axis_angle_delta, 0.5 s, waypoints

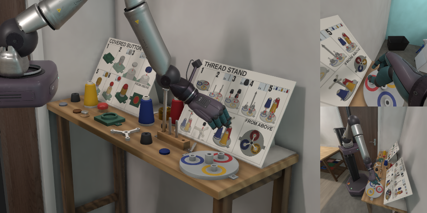R 679 6 139, 45 38 -81, 64 -76 0, 13, tips 15 27 124, 15 67 125, 7 43 74, -10 40 66, -21 39 60. Base. Camera 359 -1384 674, 8 94 -32, 100 -9 0

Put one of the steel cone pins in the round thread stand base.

position: -12.9 12.5 -1.9; rotation: -0.02 0.02 1.00 18.3; gripper: 1.2; thumb: 0.0 0.0 0.0; index: 0.0 0.0 0.0; middle: 0.0 0.0 0.0; little: 0.0 0.0 0.0
base: 0.0 0.0 0.0
